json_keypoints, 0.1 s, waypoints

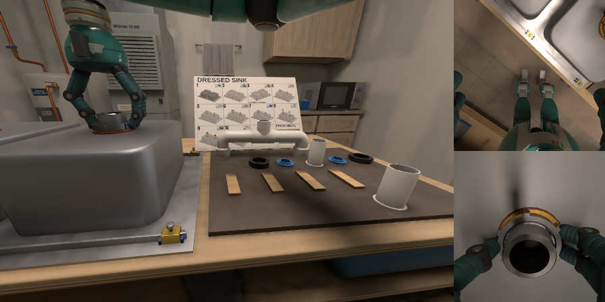R 548 -131 149, 1 1 -100, -60 -80 -1, 55, tips 0 -37 145, 12 36 146, -12 36 146. L 469 71 349, 0 0 -100, 0 -100 0, 126, tips 0 75 145, 12 -74 147, -12 -74 147. Base. Head -46 20. Camera 172 -67 196, 65 -67 -34, -72 -70 0
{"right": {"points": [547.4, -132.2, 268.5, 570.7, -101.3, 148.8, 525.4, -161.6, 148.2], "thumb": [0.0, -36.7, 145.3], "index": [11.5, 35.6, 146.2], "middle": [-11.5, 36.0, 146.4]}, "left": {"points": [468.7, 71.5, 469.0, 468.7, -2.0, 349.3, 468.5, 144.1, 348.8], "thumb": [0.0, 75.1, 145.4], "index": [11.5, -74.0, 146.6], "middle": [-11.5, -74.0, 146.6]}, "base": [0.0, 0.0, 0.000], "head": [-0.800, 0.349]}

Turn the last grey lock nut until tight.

{"right": {"points": [546.5, -131.0, 268.6, 576.5, -122.2, 148.8, 517.0, -137.2, 148.5], "thumb": [0.0, -15.2, 140.3], "index": [11.5, 19.0, 143.3], "middle": [-11.5, 17.4, 142.7]}, "left": {"points": [468.3, 71.4, 468.5, 468.3, -1.7, 348.5, 468.3, 144.4, 348.4]}, "base": [-0.2, 0.0, 0.000], "head": [-0.794, 0.345]}
